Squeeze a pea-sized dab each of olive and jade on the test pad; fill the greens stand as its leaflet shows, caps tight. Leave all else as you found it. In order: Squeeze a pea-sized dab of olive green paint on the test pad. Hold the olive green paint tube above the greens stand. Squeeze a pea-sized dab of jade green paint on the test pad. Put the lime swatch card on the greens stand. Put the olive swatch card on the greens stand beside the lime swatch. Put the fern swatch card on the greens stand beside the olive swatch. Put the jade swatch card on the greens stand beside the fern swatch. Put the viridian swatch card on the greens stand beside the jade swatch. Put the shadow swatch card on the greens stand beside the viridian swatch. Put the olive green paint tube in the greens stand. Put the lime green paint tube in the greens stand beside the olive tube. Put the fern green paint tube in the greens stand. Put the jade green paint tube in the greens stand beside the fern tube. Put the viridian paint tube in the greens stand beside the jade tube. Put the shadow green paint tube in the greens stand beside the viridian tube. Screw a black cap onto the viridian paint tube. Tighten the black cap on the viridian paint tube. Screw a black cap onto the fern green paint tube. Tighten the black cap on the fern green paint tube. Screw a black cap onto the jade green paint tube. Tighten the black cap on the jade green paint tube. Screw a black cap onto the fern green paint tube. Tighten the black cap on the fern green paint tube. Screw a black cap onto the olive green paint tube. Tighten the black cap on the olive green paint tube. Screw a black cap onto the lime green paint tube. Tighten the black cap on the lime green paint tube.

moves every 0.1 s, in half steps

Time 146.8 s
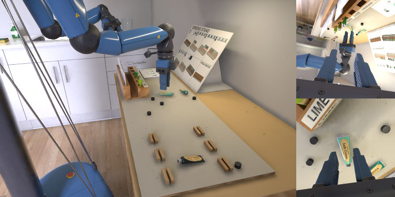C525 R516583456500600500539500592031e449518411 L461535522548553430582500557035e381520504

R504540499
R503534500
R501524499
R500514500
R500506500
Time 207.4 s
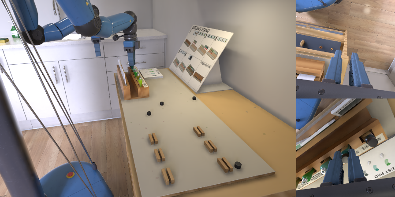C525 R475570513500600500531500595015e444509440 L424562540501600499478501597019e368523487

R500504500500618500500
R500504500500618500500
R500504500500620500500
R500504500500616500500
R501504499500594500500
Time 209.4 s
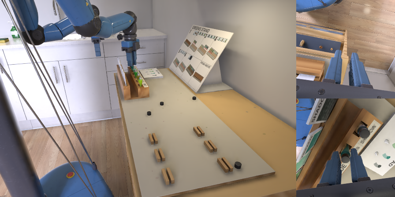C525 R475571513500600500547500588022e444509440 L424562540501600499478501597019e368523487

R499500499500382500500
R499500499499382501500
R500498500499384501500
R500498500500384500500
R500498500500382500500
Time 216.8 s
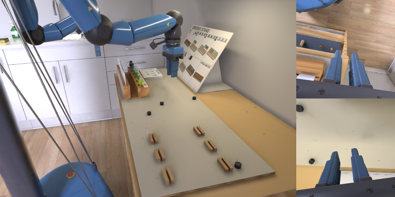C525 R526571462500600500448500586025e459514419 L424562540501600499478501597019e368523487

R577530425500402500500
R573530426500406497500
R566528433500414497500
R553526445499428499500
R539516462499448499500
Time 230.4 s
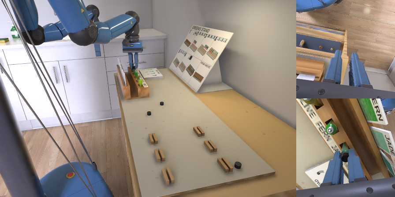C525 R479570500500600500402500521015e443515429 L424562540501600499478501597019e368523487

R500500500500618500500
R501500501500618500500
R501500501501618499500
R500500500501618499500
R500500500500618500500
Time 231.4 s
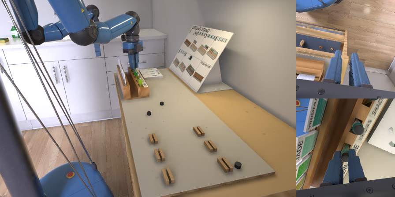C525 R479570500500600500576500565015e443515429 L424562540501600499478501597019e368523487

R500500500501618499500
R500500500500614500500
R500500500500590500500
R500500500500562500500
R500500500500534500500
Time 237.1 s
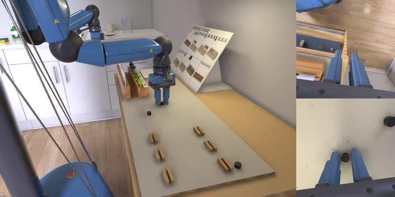C525 R511590432500600500408500460025e438522401 L424562540501600499478501597019e368523487

hold
hold
hold
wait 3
R500494500
R499486501500498500500
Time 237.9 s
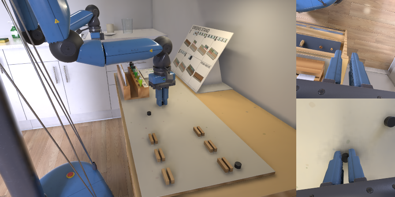C525 R511590433500600500409500460015e438522401 L424562540501600499478501597019e368523487

R493472510500486500500
R486458522500470500500
R480442539500448500500
R470432555500428500500
R462430570500412500500
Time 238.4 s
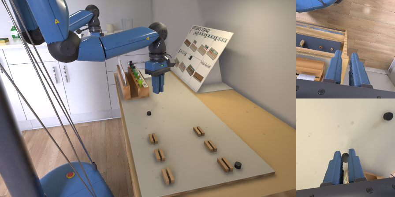C525 R506577441501600500430500428015e437522401 L424562540501600499478501597019e368523487

R455434583500402500500
R449444594500398503500
R445458601500398503500
R442474607501400501500
R442484607501402501500
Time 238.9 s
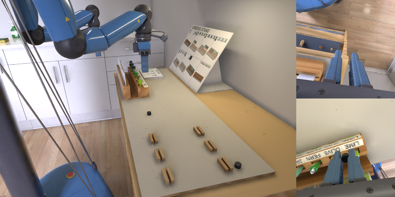C525 R492563466500600500517500402015e439521409 L425562540501600499478501597019e368523487

R448494596501412501500
R457504579501428501500
R471508553501450501500
R483508534500470500500
R493506515500486500500
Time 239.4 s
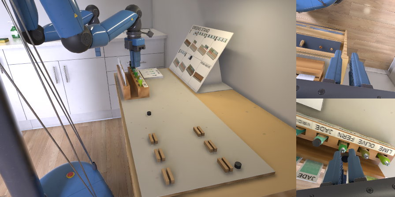C525 R482564485500600499569500428015e440519419 L424562540501600499478501597019e368523487

hold
hold
hold
hold
R500506500
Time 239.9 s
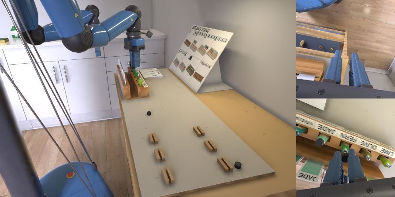C525 R482564486500600500571500429015e440519419 L424562540501600499478501597019e368523487

R499514501
R499520501
R500522500
R500520500
R500516500
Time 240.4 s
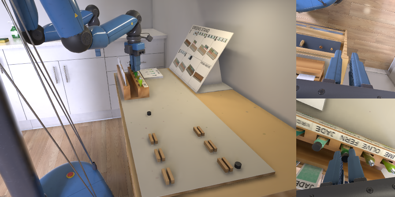C525 R482569486500600500571500429015e440519419 L424562540501600499478501597019e368523487

R499512499
R499512499
hold
hold
hold
hold
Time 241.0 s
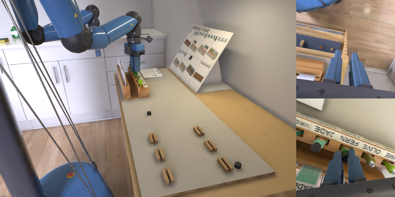C525 R482570486500600500571499429015e440519418 L424562540501600499478501597019e368523487

R500504500501526501500
R500504500501558501500
R500504500500586500500
R499504499500608500500
R499504499500616500500
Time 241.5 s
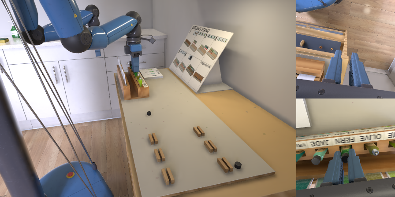C525 R482570486500600500518500402015e440519418 L424562540501600499478501597019e368523487

R499504499500618500500
R500504500500620500500
R500504500500620500500
R497504500500618503500
R497504500501618501500
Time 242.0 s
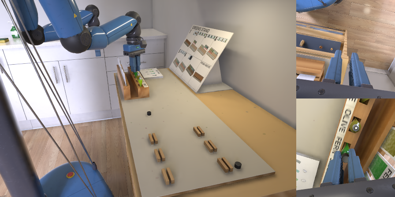C525 R482570486500600500420500440015e440519418 L424562540501600499478501597019e368523487

R500504500500620500500
R500504500499620501500
R497504500500618503500
R497504500501618501500
R500504500500620500500
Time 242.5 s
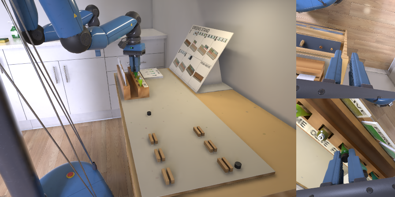C525 R482570486500600500407500536015e440519418 L424562540501600499478501597019e368523487

R500504500500620500500
R499504501501618501500
R499504501501618501500
R500504500501620501500
R500504500501620501500
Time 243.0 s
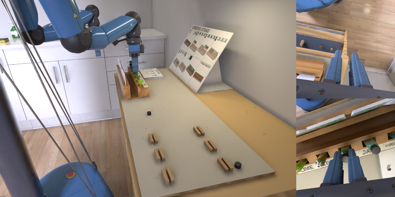C525 R482570486501600500491500600015e440519418 L424562540501600499478501597019e368523487

R500504500500620503500
R500504500499620501500
R500504500500618500500
R500504500500618500500
R500504500501620501500
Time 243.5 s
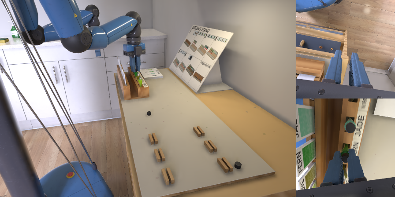C525 R482570486500600500591500542015e440519418 L424562540501600499478501597019e368523487

R500504500500616500500
R499504499500594500500
R499504499500568500514
R500504500500538500507
hold
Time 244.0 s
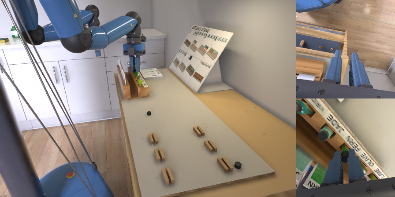C525 R482571486500600500595500469017e440519418 L424562540501600499478501597019e368523487

hold
R500500500500496500500
R500498500500476500500
R500498500500450500500
R500498500500418500500
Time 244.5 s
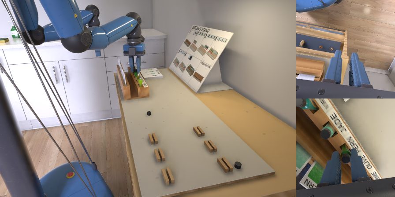C525 R482571486500600500599500487022e440519418 L424562540501600499478501597019e368523487

R500500500500394500500
R500500500500384500500
R499500499500382500500
R499498499500382500500
R500498500500382500500
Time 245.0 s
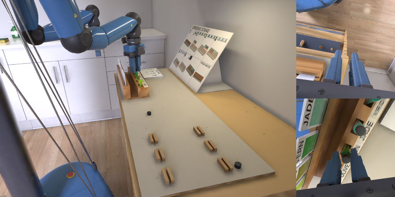C525 R482571486501600500560500580022e440519418 L425562540501600499478501597019e368523487

R500500500500382500500
R500500500500382500500
R499500499499384501500
R499500499499384501500
R500500500500382500500
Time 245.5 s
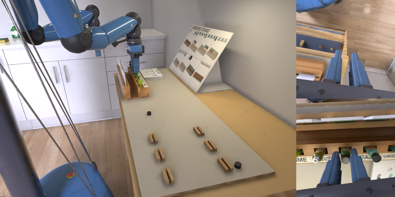C525 R482571486500600500454500589022e440519418 L424562540501600499478501597019e368523487

R500498500500382500500
R500498500500382500500
R500498500500382500500
R500500500500382500500
R500500500500382500500
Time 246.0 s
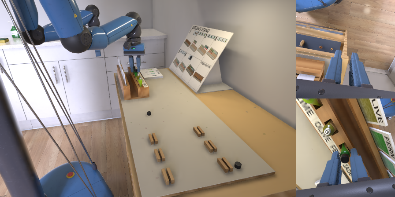C525 R482571486500600500400500498022e440519418 L424562540501600499478501597019e368523487

R500500500500382500500
R501500499500382500500
R501498499500384500500
R500498500500388500500
R500500500501410499500
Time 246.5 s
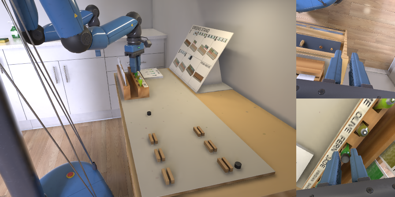C525 R482571486500600500457500410022e440519418 L424562540501600499478501597019e368523487

R500500500500438500478
R499500499500468500500
hold
hold
hold
hold
